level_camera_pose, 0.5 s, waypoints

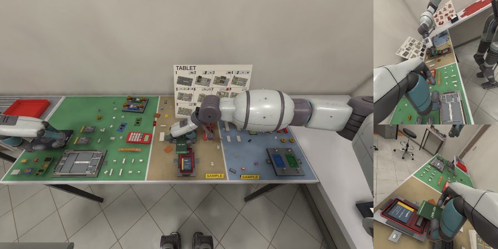R -26 606 349, 0 100 1, -100 0 3, 26, tips 25 26 134, 25 89 136, 9 55 81. L -476 441 236, 0 100 0, -94 0 -34, 8, tips 24 -38 133, 26 -79 135, 9 -54 93. Base. Head 0 53. Camera 666, 0 80 60, 100 0 0
R494652337500600501400500503026t500500500i500500500m500500500 L381610309500600500406500466008t500500500i500500500m500500500 B500500500 E500500

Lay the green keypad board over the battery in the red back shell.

R500657319500600500400500504011t500503499i501494498m500501498 L381610309500600500406500466009
